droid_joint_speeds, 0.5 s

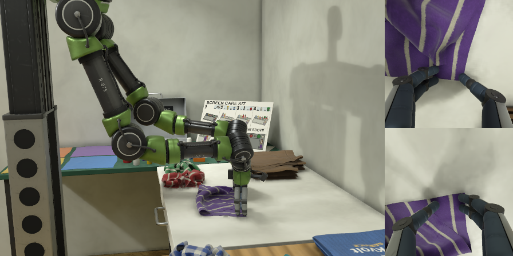R joints -3 13 77 37 -76 107, 565 -136 818, 0 -2 -100, -32 -95 2, 36, tips 0 -27 145, 12 26 147, -12 26 147. L joints -19 27 56 -38 -90 -76, 609 114 818, 3 -3 -100, 14 99 -2, 37, tips 0 27 145, 12 -27 146, -12 -27 146. Torso joints 699. Base. Camera 230 -1441 1326, 13 98 -17, 99 -13 -2

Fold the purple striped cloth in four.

[0.01, 0.01, -0.03, 0.00, 0.01, -0.01, 0.71, 0.000, 0.000, 0.000, 0.000, 0.000, 0.000, 0.000, 0.000, 0.000, 0.00, 0.01, -0.03, 0.00, 0.02, 0.01, 0.82, 0.000, -0.016, -0.002, 0.000, 0.012, -0.002, 0.000, 0.012, -0.002, 0.000, 0.000, 0.000, 0.000]
